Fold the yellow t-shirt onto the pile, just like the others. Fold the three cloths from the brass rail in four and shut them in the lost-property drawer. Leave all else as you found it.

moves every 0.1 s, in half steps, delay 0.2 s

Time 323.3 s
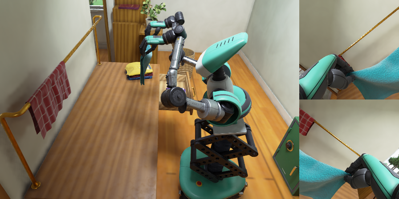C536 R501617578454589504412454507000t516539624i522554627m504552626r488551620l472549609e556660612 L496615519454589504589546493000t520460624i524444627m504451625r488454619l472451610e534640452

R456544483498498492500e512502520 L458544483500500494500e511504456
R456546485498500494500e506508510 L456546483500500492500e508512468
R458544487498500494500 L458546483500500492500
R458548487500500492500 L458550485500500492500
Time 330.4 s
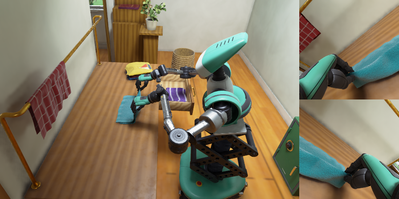C536 R491708570469595502405469507000t516539624i522554627m504551626r488551620l472549609e582703628 L487707510469595503595532494000t520460624i524445627m504451625r488454619l472451610e541682423

R540534497500500508500 L540532497500500508500
R538534499500500508500 L540534497500500506500
R538534497500498506500 L538534497500500506500e510510492
R534532498502500504500 L536534499
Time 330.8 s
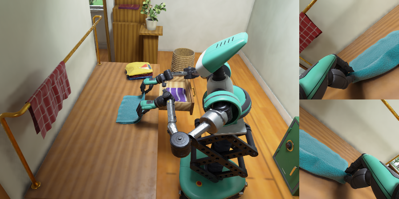C536 R499715569464593502407464507000t516539624i522554627m504551626r488551620l472549609e591706632 L495714510463593503593537494000t520460624i524445627m504451625r488454619l472451610e544686421

R530532498502500504500 L530530498500500504500
R524528500500500504500 L524526498500500504500
R518520498 L518518498
R510510500 L510510500
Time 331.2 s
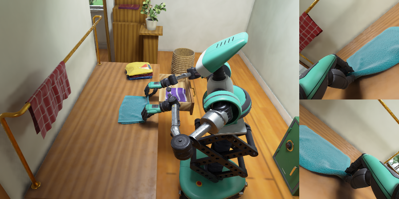C536 R506722569461592503408461506000t516539624i522554627m504551626r488551620l472549609e598707634 L502720509460592503592540494000t520460624i524444627m504451625r488454619l472451610e546689420

hold
hold
hold
R502498500t502526488i497482492m501492495r500502501l500502500 L502498500t499476488i496518492m500505497r500497501l500498500
